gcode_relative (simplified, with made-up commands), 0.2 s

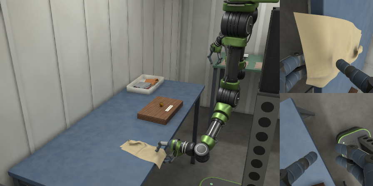R 278 -509 1129, -1 0 -100, -95 30 1, 30, tips 0 -24 146, 12 23 147, -12 23 147. L 360 471 870, 78 -7 -62, 62 -5 78, 35, tips 0 25 144, 12 -28 146, -12 -28 146. Base. Camera -38 1556 1690, 40 -84 -38, -91 -42 -1

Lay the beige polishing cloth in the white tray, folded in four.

T1 G91 G1 X0.0 Y0.0 Z0.0 A0.0 B0.0 C0.0 S30.1
T2 G91 G1 X-1.1 Y-0.4 Z1.1 A0.0 B0.0 C0.0 S33.7
T2 M100 (thumb) 0.0 0.7 1.1
